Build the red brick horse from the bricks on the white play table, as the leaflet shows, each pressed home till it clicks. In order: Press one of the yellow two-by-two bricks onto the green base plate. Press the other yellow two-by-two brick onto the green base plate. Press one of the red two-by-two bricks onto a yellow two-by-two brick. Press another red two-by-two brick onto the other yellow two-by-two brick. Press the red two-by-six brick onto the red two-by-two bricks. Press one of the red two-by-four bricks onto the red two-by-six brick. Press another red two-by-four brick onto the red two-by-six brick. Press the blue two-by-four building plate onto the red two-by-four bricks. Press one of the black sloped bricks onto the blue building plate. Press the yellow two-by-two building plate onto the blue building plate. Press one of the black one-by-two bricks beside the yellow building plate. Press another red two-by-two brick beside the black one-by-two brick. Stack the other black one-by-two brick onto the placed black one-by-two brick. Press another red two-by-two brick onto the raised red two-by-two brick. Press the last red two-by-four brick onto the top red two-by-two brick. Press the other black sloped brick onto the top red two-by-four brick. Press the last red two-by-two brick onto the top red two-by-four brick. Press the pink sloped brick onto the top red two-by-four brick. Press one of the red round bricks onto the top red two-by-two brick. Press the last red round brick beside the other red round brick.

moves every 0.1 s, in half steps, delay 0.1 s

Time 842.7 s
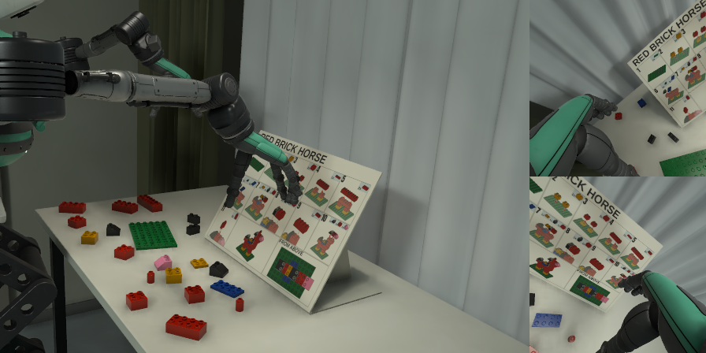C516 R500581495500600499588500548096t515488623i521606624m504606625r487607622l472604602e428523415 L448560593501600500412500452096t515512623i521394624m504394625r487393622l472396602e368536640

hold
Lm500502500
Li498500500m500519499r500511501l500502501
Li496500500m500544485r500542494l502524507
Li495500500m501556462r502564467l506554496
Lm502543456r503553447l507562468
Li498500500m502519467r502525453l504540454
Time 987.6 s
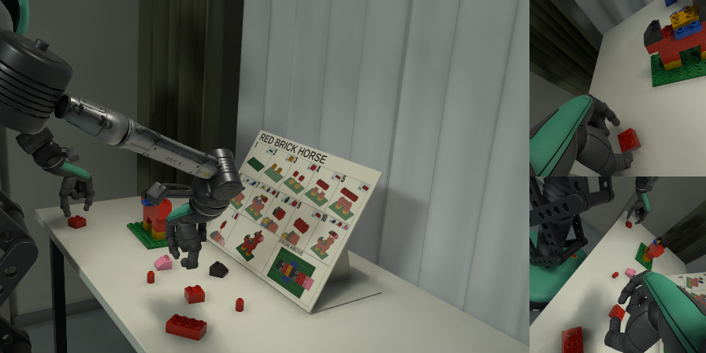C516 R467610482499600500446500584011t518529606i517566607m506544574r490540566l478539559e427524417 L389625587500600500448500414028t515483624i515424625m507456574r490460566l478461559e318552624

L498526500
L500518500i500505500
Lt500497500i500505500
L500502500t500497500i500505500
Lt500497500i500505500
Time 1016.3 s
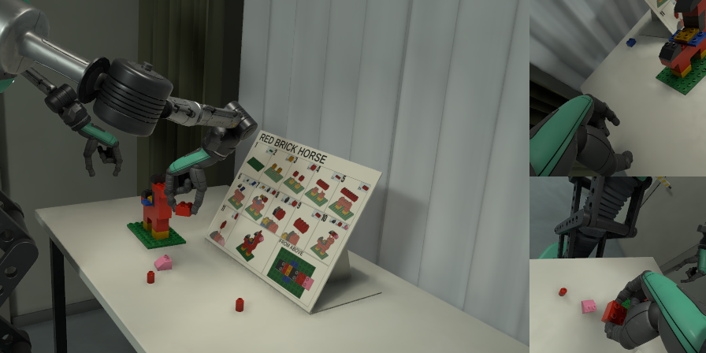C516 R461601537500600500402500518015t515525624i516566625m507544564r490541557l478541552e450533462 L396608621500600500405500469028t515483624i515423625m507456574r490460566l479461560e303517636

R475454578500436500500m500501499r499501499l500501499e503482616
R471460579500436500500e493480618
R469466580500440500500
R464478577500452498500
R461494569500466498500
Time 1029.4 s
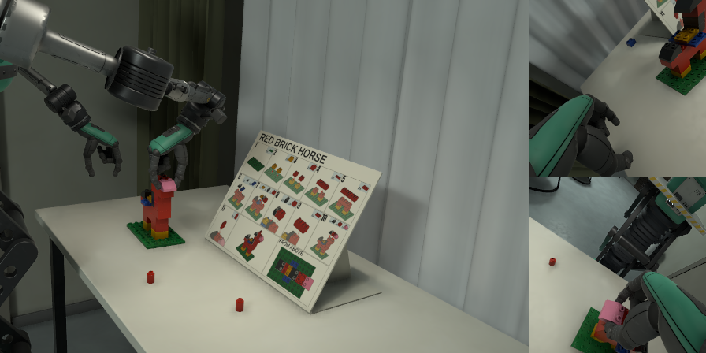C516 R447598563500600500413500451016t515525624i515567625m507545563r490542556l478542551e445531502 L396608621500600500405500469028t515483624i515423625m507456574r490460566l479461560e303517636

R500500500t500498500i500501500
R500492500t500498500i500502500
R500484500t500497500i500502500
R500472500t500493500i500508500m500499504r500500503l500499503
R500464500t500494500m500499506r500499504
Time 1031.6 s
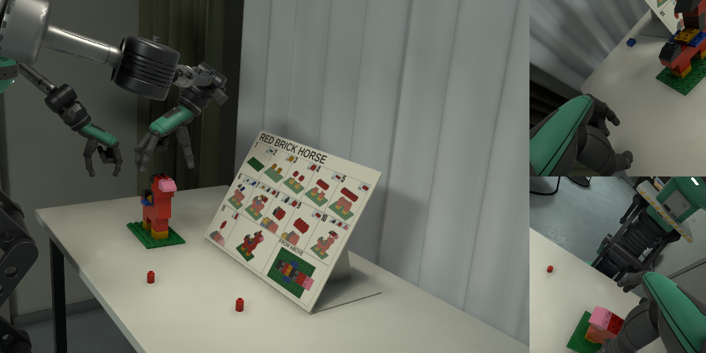C516 R447587563500600500413500451096t515488623i523606624m506606625r490541566l479539559e448526500 L396608621500600500405500469028t515483624i515423625m507456574r490460566l479461560e303517636

R501492494t500508502i500493502m500498500
R499486486t500513502i500487502m500492500
R500496467500506500500t500516501i500485501m500488500
R500512451500514500500t500512500i500489500m500488500
R501526443500528500500t500509500i500491500m500488500
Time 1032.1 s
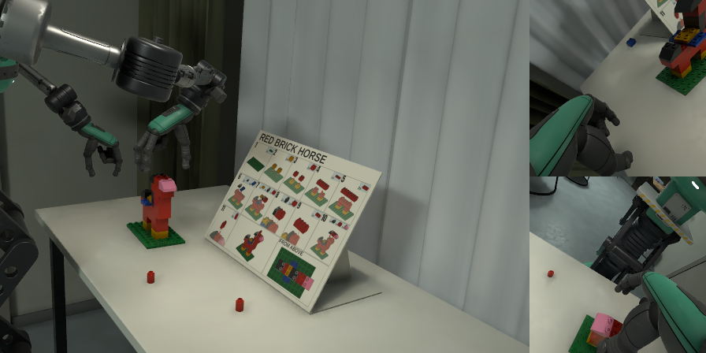C516 R447587557501600500411501455074t515504625i523590626m506595625r490541566l479539559e451527492 L396608621500600500405500469028t515483624i515423625m507456574r490460566l479461560e303517637

R499530445500542500500t500511500i500490500m500488500
R500532451500548502500t500514500i500490500m500488500
R501532455500550502500i500490500m500488500e502512420
R500532457500550502500t500509500i500488500m500488500
R499530455500548500500t500509500i500487500m500488500
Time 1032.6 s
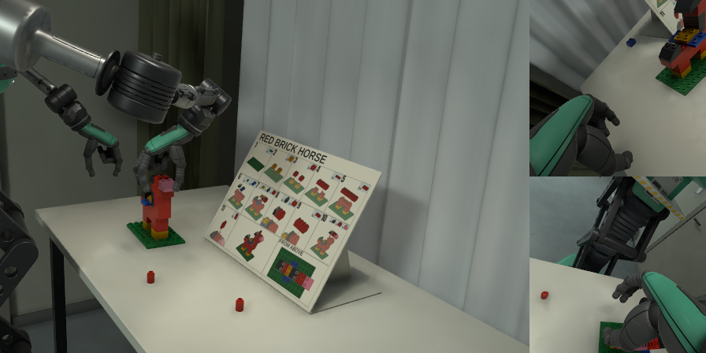C516 R448595543500600500400500497042t515519625i523575626m506577626r490541566l479539559e452531470 L396608621500600500405500469028t515483624i515423625m507456574r490460566l479461560e303517636

R499532455500548500500t500509500i500493500m500488500
R500532457500548502500t500503500i500494500m500494500
R500534457500548502500t500504500m500496500
R500532459500550500500t500504499i500495499m500498499
R500534459500550500500t500502500i500499500m500499500
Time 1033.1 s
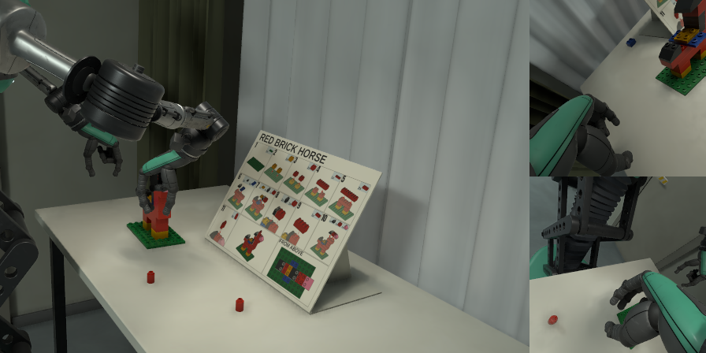C516 R447604533500600500407500537024t515527625i523565626m506566626r490541566l479539559e448533453 L396608621500600500405500469028t515483624i515423625m507456574r490460566l479461560e303517636

R500534459500548500500t500501500e477488435
R500534459500548500500i500501500
R500536459502548500500
R500538461502546500500
R501538463500542500500
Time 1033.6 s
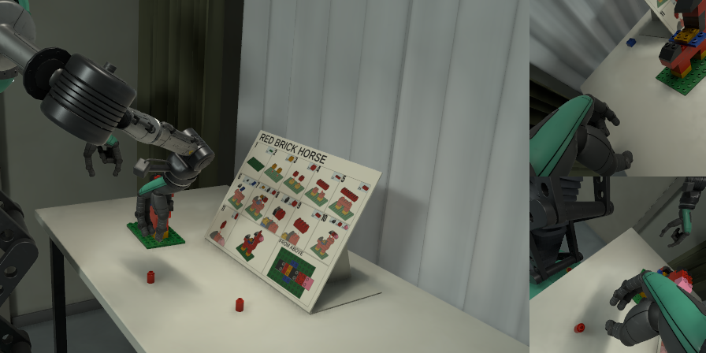C516 R447614521500600500436500577022t515528625i523564625m506566626r490541566l479539559e440531433 L396608621500600500405500469028t515483624i515423625m507456574r490460566l479461560e303517636

R500538467500532500500
R498538472500520500500
R500532482500510500500
R500522492
R500512498
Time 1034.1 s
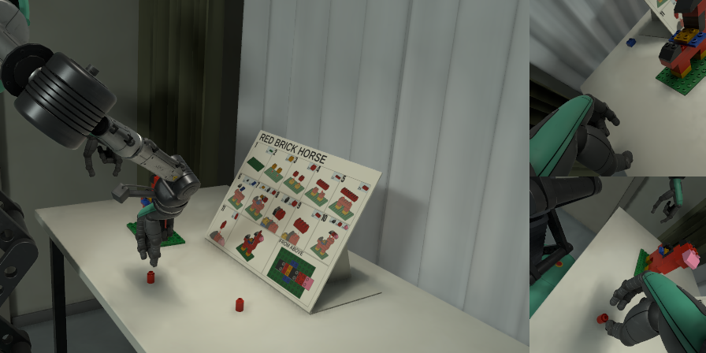C516 R447623515500600500451500587022t515528625i523564625m506565626r490541566l479539559e436531429 L396608621500600500405500469028t515483624i515423625m507456574r490460566l479461560e303517636

hold
hold
R500498500
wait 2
R502514498
R504530497
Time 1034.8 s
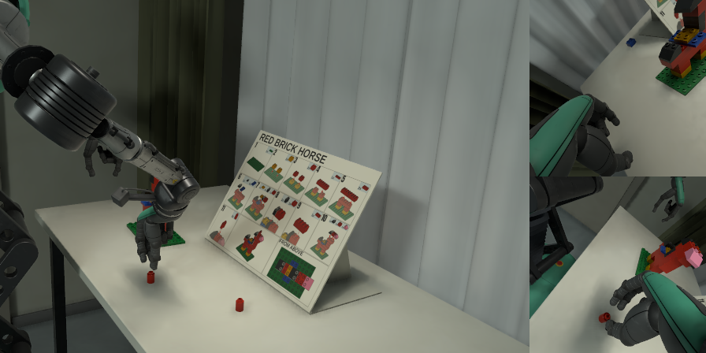C516 R448625514500600500450500587022t515528625i523564625m506565626r490541566l479539559e436532429 L396608621500600500405500469028t515483624i515423625m507456574r490460566l479461560e303517636

R504534499
R502528500t500504500i500497500m500497500
R500518500t500506500i500495500m500494500
Rt500506500
R500502500t500506500i500495500m500494500
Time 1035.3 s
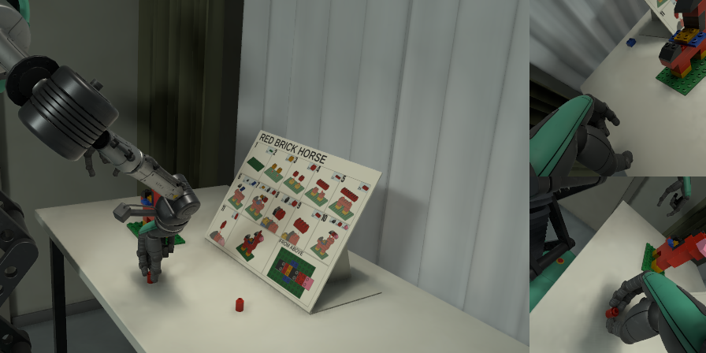C516 R448631514500600500450500587014t515532625i523561626m506562626r490541566l479539559e436535432 L396608621500600500405500469028t515483624i515423625m507456574r490460566l479461560e303517636

Rt500505500i500495500m500494500
Rt500500499i500499500m500494500
R500500498t500506498i500497499m500498499
Rt501512496i499495498m500496497r500500498l500501498
Rt501515496r500500497l501500497
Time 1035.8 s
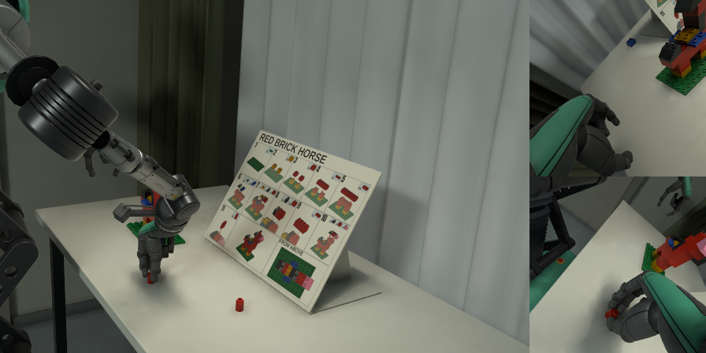C516 R448631514500600500450500587009t515534625i524558626m506558626r490541565l479539559e436535432 L396608621500600500405500469028t515483624i515423625m507456574r490460566l479461560e303517636

R498498500t501513496i499495498
R498484502i499494498m499495497r500500497l501500497
R497468505m499494497r500500497
R489444516502498500500t501512496l500500498
R480424533504494499500i498493497r500500497l500500498e509472494
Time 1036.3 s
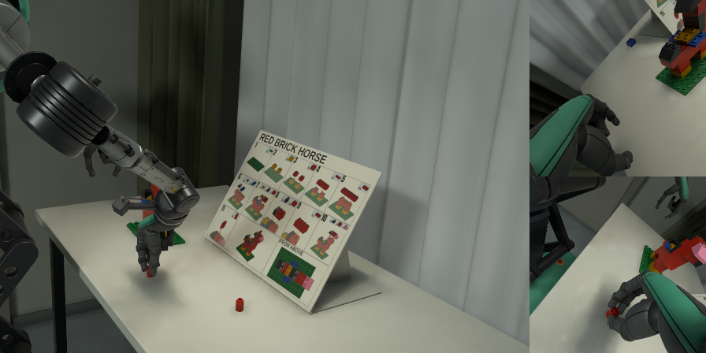C516 R447624516500600500450500587007t515536624i524559626m506558625r490540561l479539555e436532430 L396608621500600500405500469028t515483624i515423625m507456574r490460566l479461560e303517636

R478414551506488499500t502513496l500501498e515476505
R475414566508482500500i498492497m500493497r500501497l500501498
R479416576510480500500t502515495l500501498
R486420580510480500500r500501498
R492424583510480500500r500501498l500501499
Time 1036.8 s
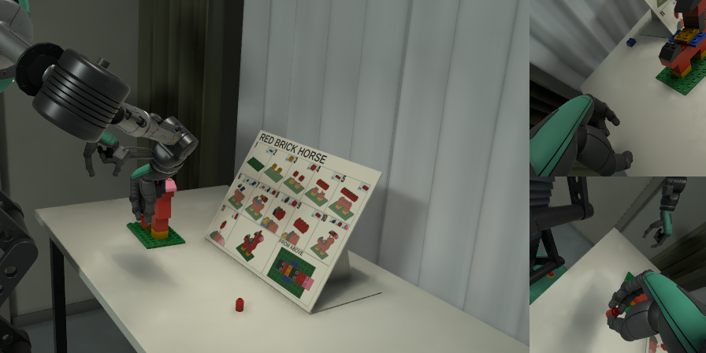C516 R441602534500600508437494578007t515536624i523559625m506558625r490541557l478541552e441530436 L396608621500600500405500469028t515483624i515423625m507456574r490460566l479461560e303517636

R499426586510480500500i499491497m500493497l500501499
R508430590510480500500t502516495r500501499
R516436589511482502500r500502499e533500581
R518452580507486503500
R520468567504492501500
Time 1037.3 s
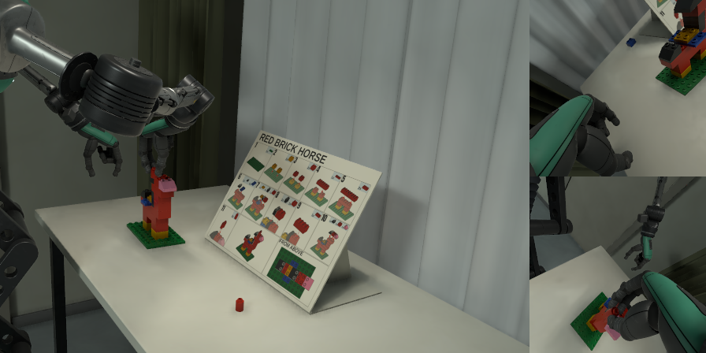C516 R443585555498599516426488566007t515536624i524558625m506558625r490543556l478542551e448531451 L396608621500600500405500469028t515483624i515423625m507456574r490460566l479461560e303517636

R514486550504496499500
R508500531
R505504513
hold
R500500500
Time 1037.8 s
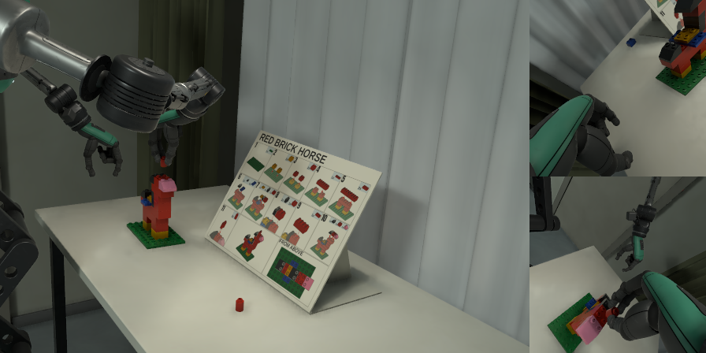C516 R446583565497598518424487564007t515536625i524558625m506558625r490543556l478542551e451532463 L396608621500600500405500469028t515483624i515423625m507456574r490460566l479461560e303517636

hold
R498504502
R501522514
R501538526500498500500
R498532523
R498516513
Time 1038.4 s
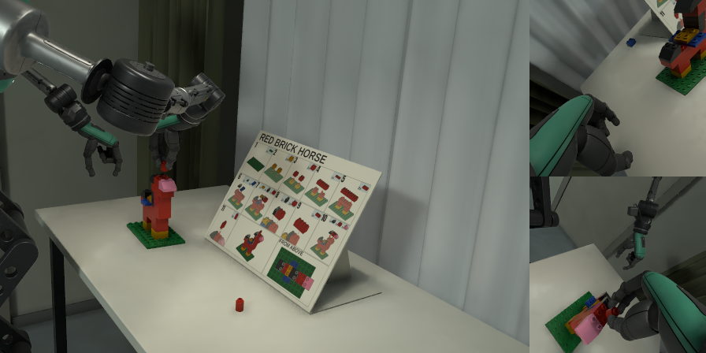C516 R446588568497598518424487563007t515536625i524558625m506558625r490543556l478542551e450534466 L396608621500600500405500469028t515483624i515423625m507456574r490460566l479461560e303517636

R499506506
R499506504
hold
hold
hold
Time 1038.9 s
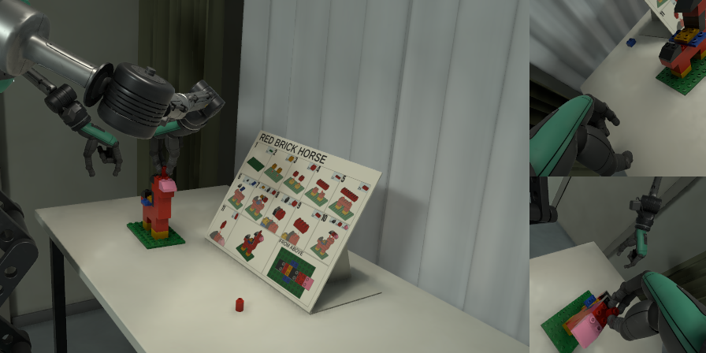C516 R446590570497598518423487563007t515536625i524558625m506558625r490543556l478542551e450536469 L396608621500600500405500469028t515483624i515423625m507456574r490460566l479461560e303517636

hold
R500500502
hold
R501500504498500498500
R499500506489500498500
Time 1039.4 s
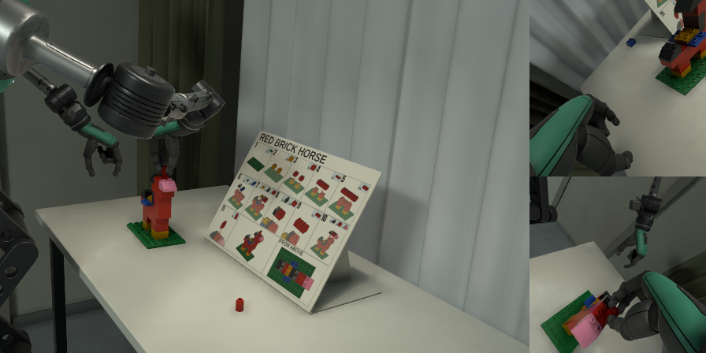C516 R446590571497598518423487563007t515536625i524558625m506558625r490543556l478542551e450536469 L396608621500600500405500469028t515483624i515423625m507456574r490460566l479461560e303517636

R499502506481500498500
R500502508479500496500
R498502509479500496500
R499504504487500496500
R500506500
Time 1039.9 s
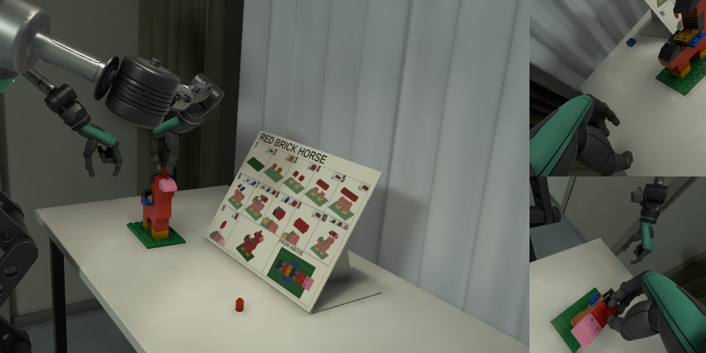C516 R446591572500600503423498564007t515536625i524558625m506558625r490543556l478542551e451533477 L396608621500600500405500469028t515483624i515423625m507456574r490460566l479461560e303517636

hold
hold
R500504500
hold
hold
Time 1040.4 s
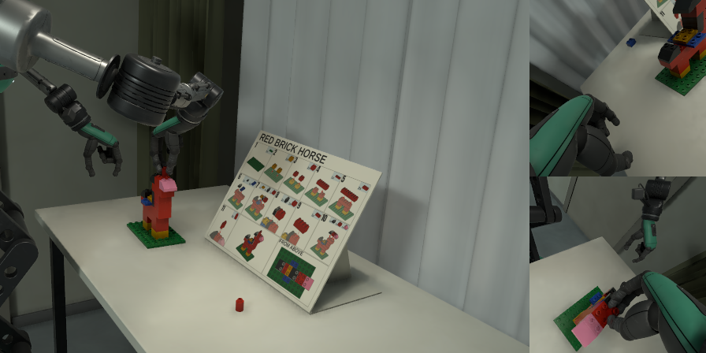C516 R446591572501600501423500564007t515536625i524558625m506558625r490543556l478542551e451532478 L396608621500600500405500469028t515483624i515423625m507456574r490460566l479461560e303517636

Rt503516494i497491497
hold
R500504498
hold
R500504500
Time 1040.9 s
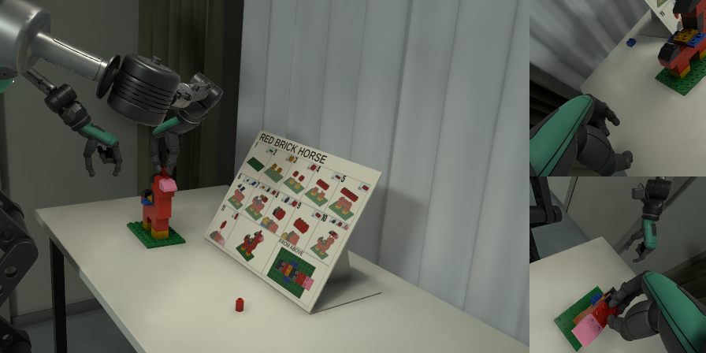C516 R446591572501600501423500564007t515536624i523559625m506558625r490543556l478542551e451532478 L396608621500600500405500469028t515483624i515423625m507456574r490460566l479461560e303517636

hold
hold
R500502500t501508498i499495499m500496499
R500500500t500501500i500500501m500500501
Rt500499500i500501500m500501500
R500500500t500499499i500502499m500502499
